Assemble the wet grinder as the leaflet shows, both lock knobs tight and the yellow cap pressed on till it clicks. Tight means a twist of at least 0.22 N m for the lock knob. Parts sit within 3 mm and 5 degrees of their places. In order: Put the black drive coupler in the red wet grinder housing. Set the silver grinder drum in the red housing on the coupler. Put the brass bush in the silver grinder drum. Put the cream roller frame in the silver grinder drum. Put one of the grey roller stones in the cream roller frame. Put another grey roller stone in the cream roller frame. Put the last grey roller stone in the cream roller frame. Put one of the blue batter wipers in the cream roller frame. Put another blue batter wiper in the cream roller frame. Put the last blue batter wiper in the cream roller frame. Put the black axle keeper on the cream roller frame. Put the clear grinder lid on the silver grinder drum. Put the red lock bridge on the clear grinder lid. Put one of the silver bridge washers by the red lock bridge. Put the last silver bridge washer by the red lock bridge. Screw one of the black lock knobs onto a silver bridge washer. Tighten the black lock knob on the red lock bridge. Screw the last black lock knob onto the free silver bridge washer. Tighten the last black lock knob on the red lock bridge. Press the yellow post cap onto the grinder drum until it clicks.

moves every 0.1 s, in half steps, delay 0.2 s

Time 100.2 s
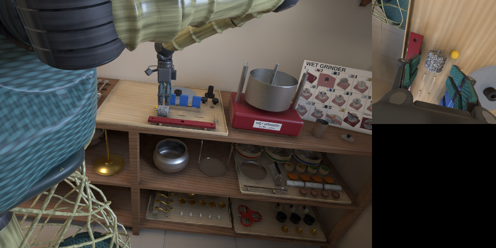C533 R490623492505600494504506600070e562503425

hold
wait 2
R502500501
hold
hold
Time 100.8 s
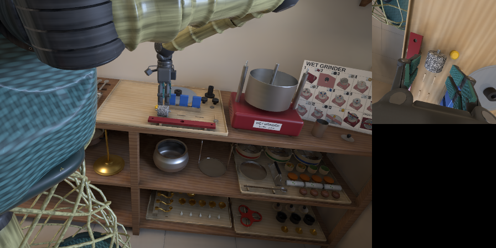C533 R489623492505600494504506600070e561504425

hold
R501512498
R501526498500502500500
R500536500
R500536500
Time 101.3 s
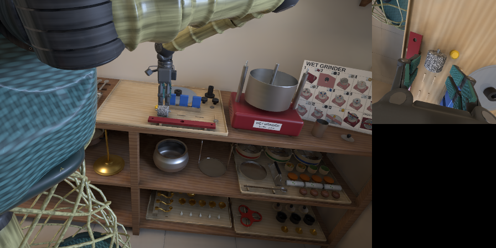C533 R490624492505600494504506600070e562504425

R498530499
R498524499
R500516500
R500512500
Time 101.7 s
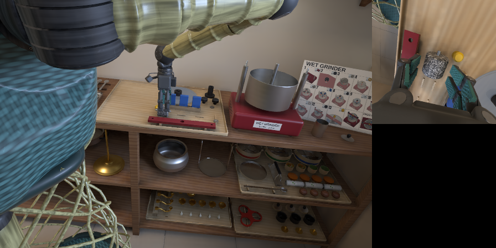C533 R490632492505600493505506600070e561509427

R500508500
R500506500
hold
hold
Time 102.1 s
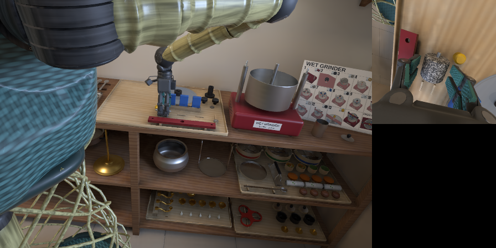C533 R490635492505600494505506600070e560511428

R498500499500500500460
R498500499500500500460
R500500500500500500460
R500500500500500500490
